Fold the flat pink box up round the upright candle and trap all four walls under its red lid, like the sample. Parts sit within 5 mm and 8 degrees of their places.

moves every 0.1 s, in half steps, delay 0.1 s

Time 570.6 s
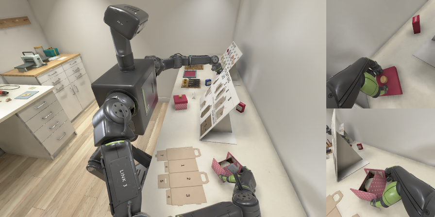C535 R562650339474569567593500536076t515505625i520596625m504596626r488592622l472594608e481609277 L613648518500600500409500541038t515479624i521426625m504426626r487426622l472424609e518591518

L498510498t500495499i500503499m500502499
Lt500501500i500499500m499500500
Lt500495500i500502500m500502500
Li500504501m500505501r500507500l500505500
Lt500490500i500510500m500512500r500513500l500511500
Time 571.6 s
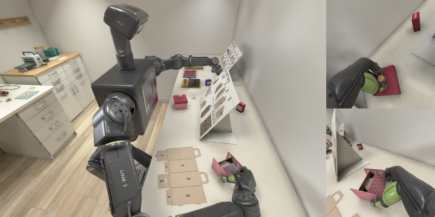C535 R562650339474569567593500536076t515505625i520596625m504596626r488592622l472594608e481609277 L613651518500600500409500540018t515469624i521436625m504435625r487439621l472437610e518592517

Lt501494499i500505499r500501500l500501500
Ll500501500
hold
Li500506499r500501500l500501500
L498490498t500493498l500501500
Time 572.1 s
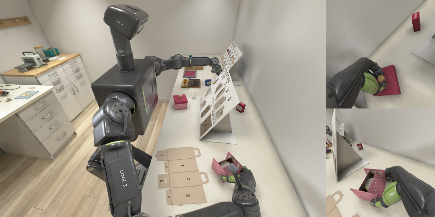C535 R562650339474569567593500536076t515505625i520596625m504596626r488592622l472594608e481609277 L613651518500600500409500540017t515468624i521436625m504436625r487440621l472438610e518592517

L498458498
L497420496
L501396490500502498500t501492498m500503499r500501500l500501500e499464510
L507392479e508464503
L515394464502504500500
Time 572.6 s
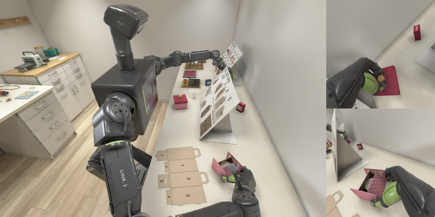C535 R562650339474569567593500536076t515505625i520596625m504596626r488592622l472594608e481609277 L613634517501600500409501541016t515468624i521437626m504436625r487441621l472439610e517587519

L520400453504506499500
L523404448504508499500
L523404446502508500500
L521404447502506498500
L521404447502506498500
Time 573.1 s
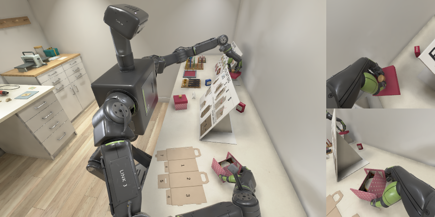C535 R562650339474569567593500536076t516505625i520596625m504596626r488592622l472594608e481609277 L620608504501600503411500546016t515468624i521437626m504436625r487442621l472440610e525580514

L517406443502508498500
L512408440502508498500
Re500502500 L505410431502508498500e528460472
Ri499491501m501493500 L494418424501508496500
L481424418499508494500
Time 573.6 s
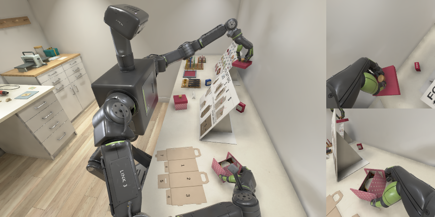C535 R562650339474569567593500536076t516505625i520596625m504596626r488592622l472594608e480609277 L623583488504600504415501552016t515468624i521437626m504436625r487442621l472440610e535571506

L472434413499506494500
L462446410497506494500
L453460409495508495500
L443470409495508495500t501491498i499507498m500503500
L437478410495506493500t501489497m500504499
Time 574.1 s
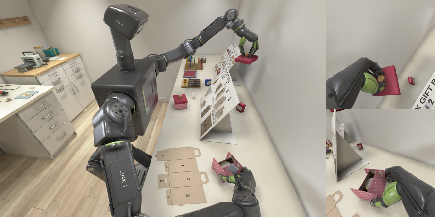C535 R562650339474569567593500536076t516505625i520596625m504596626r488592622l472594608e480609277 L614569465510599502418507557016t515468624i521437626m504436625r487442621l472440610e536568504

L436486412495506493500i499508497e491504509
L434490412493506495500t501488496
L432490412493506495500i500509497m501505499r500501500l500501500
L433490410493506495500
L433490410495506495500
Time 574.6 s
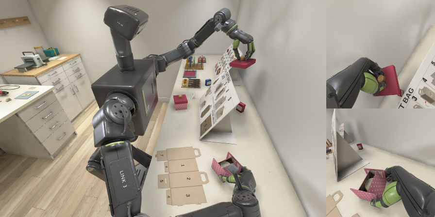C535 R562650339474569567593500536076t516505625i520596625m504596626r488592622l472594608e480609277 L597566441517599497422515561015t515467624i521437625m504437625r487442621l472440610e535569506

L434490412495506493500
Rt499520500m500492501 L431490410493506493500
L432490412493506495500
L432490412495508495500e529482460
L434492412495506495500e530476454
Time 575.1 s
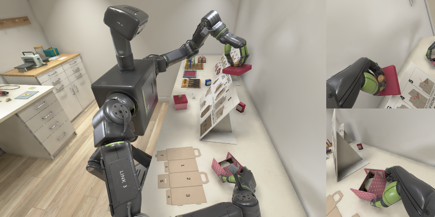C535 R562650339474569567593500536077t515505626i520596625m504596626r488592622l472594608e481609277 L579564417522597491427523564015t515468624i521437625m504437626r487442621l472441609e540568500

L436494412495506495500
L436500412495506495500
L439508409495506497500
L445516409496506499500
L453530407498508500500
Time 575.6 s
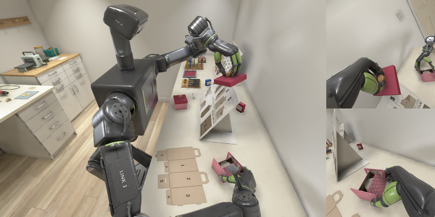C535 R562650339474569567593500536076t515505626i520596625m504596626r488592622l472594608e481609277 L562565392526595486431529567015t515468624i521437625m504437626r487442621l472441609e549562484

L462544410501508504500
L474560415503506506500
L485568421505506507500
L495578430508506511500e512528440
L501586435508506513500
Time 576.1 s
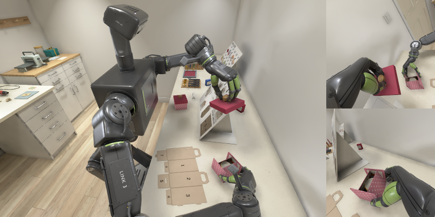C535 R562650339474569567593500536076t515505626i520596625m504596626r488592622l472594608e481609277 L555580369521597487435524572015t515468624i521437625m504437626r487442621l472441609e556564463

L510588442508504513500
L515592446508504513500
L515592447508504513500
L515592449508504513500
L515590449508504513500
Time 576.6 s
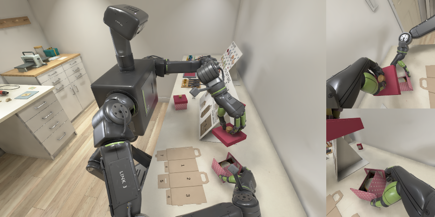C535 R562650338474569567593500536076t515505626i520596625m504596626r488592622l472594608e481609277 L557605353508600495435509576015t515468624i521437625m504437626r487442621l472441609e557576449

L514588454508504511500e492538459
L508578471505502507500
L503562490t502488497m500506498
L500536502
L501510504498500500500
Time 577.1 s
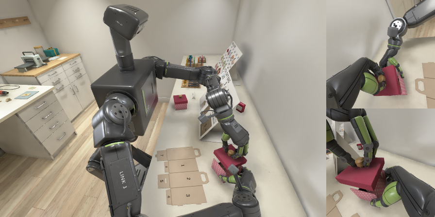C535 R562650338474569567593500536076t515505626i520596625m504596626r488592622l472594608e480609277 L559626345500600500437500578015t515468624i521437625m504437626r487442621l472441609e555586440

hold
hold
hold
hold
L499496506
hold
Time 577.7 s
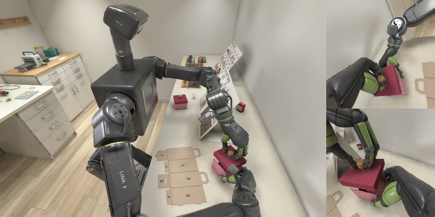C535 R562650338474569567593500536077t515505626i520596625m504596626r488592622l472594608e480609277 L560626345500600500437500578015t516468624i521437625m504438625r487442621l472441609e555588441

hold
hold
L492506503499502492500
L485512506498502484500
L483514508498504482500
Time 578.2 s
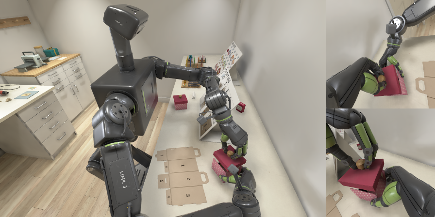C535 R562650338474569567593500536077t515505626i520596625m504596626r488592622l472594608e480609277 L559627345504600499438503578015t516468624i521437625m504438625r487442621l472441609e555588441

Rt498519499i501491501 L485512508498504482500
L489514506496502482500
L491514505496500484500
L495512505497500490500
L498508502
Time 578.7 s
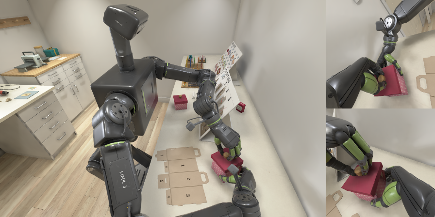C535 R562650338474569567593500536076t515505625i521596625m504596626r488592622l472594608e481609277 L557631346519598495441515579015t516468624i521437625m504438625r487442621l472441609e554591443

L502504500t500487496i499507498m500505497
L508500499
L510500497501500504500e501492496
L512498496503500508500
L512500496506500511500
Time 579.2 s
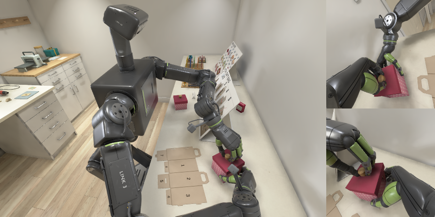C535 R562650338474569567593500536076t515505625i521596625m504596626r488592622l472594608e481609277 L558632346518598496440514579015t516468624i521437625m504438625r487442621l472441609e554592443

L510500499506500515500
L508502499504500516500
L504502499504500512500
L500502502503500508500
L499504504503498506500
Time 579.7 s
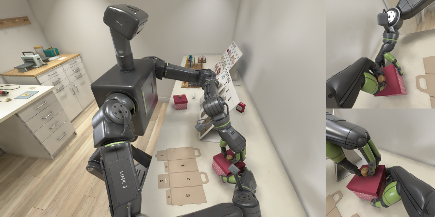C535 R562650338474569567593500536076t515505625i520596625m504596626r488592622l472594608e481609277 L560633345505600501439503580015t516468624i521437625m504438624r487442621l472441609e554590441

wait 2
R498498502 L498500502
Rt500519500
Rt500514500i500493501m500494500 Lt499487496i500507498m501504499
Rt500505500i500498500m500498500 L498500500505502503500
R498496502t500499500i500501500m500501500r500501500l500501500 L496498501507502507500
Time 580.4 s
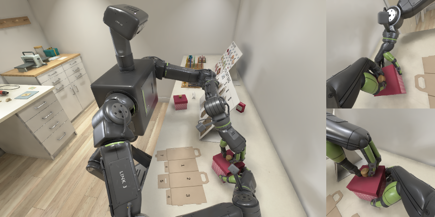C535 R562650338474569567593500536077t515505626i520596625m504596626r488592622l472594608e481609277 L560634345503600502439501579015t516468624i521437625m504438624r487442621l472441609e554591441

Rt500497500i500503500m500503500r500504500l500503499
Rt499495500i500505500m500505500r500506500l500505498
Rt499486498i501510499m500511498r500513500l500510495 L498502502
R500494502m500507499 L498504502
R503486494t500491498l500506497 L498506502
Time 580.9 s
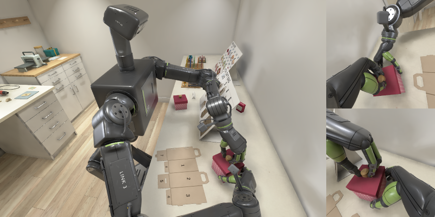C535 R562650338474569567593500536090t515498625i520603624m504603626r488599622l472599605e481609277 L559634345501600505439496579015t515468624i521437625m504438625r487442621l472441609e554590440

R506476483r500503500 L498508502
R507468477t501498499 L498510502
R506470481i502500500 L500508502
R505480489t500499500i501499500
Ri500499500 L498502502
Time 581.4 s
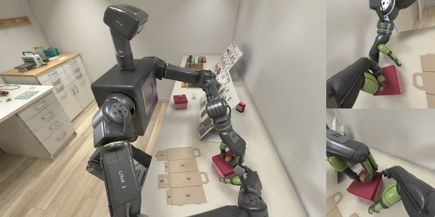C535 R564645334474569567593500536096t515488623i521607624m504607625r488607622l472604603e481606276 L559637345500600505439496579016t515468624i521438625m504438625r487442621l472441609e554591440

hold
hold
hold
R500470498 L498498502t500493498i500503499m500502499
R501442496 L498496502t500499500i500500501m500501500
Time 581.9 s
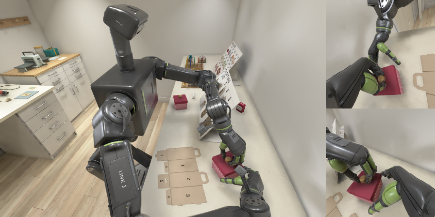C535 R564644333474569567593500537096t515488623i521601626m504607625r488607622l472604603e481606276 L559637345500600505439497579015t515468624i521438625m504438625r487442621l472441609e554591440

R501430494 Lt500502500i500498500m500498500r500498500l500498500
R501432494 Lt500504500i500496500m500496500r500495500l500495500
R501430494e507470491 Lt500511500i500489500m500489500r500489500l500486500
R501430496e507470491 L498494502t500502500i500497500m500498500r500494500l500493500
R501430494 L498476502t500511500i500489500m500489500r500486500l499485500
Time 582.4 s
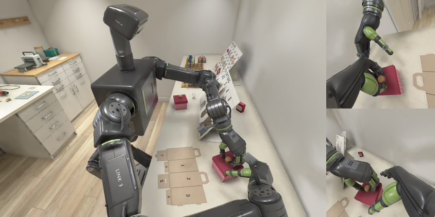C535 R565626331474569567593500536096t515488623i521601626m504607625r488607622l472604603e482600274 L559636345500600505439496579030t515476624i521430626m504430625r487435621l472432610e554591440

R501438496 L498454502t500509500i500492500m500491500r500488500l500488500
R500460498 L498440502r500488500e505464495
R498484502 L498436502e505462493
R498496502 L498426502e505458491
L496420503e505454491
